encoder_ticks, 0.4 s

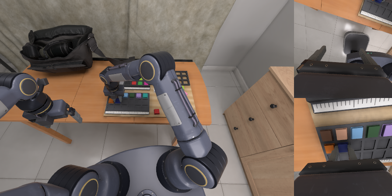R joints -31 68 3 69 -24 56 59, 503 100 39, 0 0 -100, -19 -98 0, 29. L joints -19 -12 -16 122 -25 73 12, 288 278 252, 0 0 -100, 0 -100 0, 110. Torso joints 465. Base. Camera 42 -11 716, 54 -10 -83, -17 -99 0
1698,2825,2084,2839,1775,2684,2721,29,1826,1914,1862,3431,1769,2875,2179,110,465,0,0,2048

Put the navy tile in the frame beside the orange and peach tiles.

1698,2824,2083,2839,1774,2683,2722,44,1826,1913,1863,3432,1769,2875,2180,110,465,0,0,2048
